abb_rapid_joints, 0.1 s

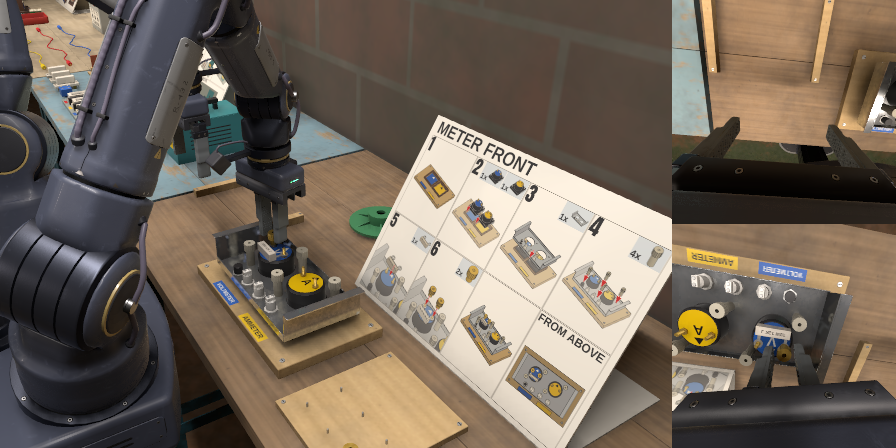R joints -40 42 -6 104 -17 47 -145, 386 25 92, 0 0 -100, -25 97 0, 25. L joints -16 6 -14 124 -24 53 17, 335 238 151, 1 0 -100, 1 -100 0, 110. Torso joints 473. Base. Camera 15 -777 595, 45 74 -49, 85 -52 0
T_ROB_R: MoveAbsJ [-40.4,42.5,-5.7,103.8,-17.3,47.0,-145.1], vmax, fine, tool0;
T_ROB_R: g_MoveTo 24.8;
T_ROB_L: MoveAbsJ [-16.0,5.9,-14.3,124.3,-23.8,52.7,17.2], vmax, fine, tool0;
T_ROB_L: g_MoveTo 110.0;
Set_torso [472.5];
Set_base [0.0,0.0,0.0];

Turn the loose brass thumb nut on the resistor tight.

T_ROB_R: MoveAbsJ [-36.6,42.5,-0.6,103.5,-21.6,48.1,-159.1], vmax, fine, tool0;
T_ROB_R: g_MoveTo 0.0;
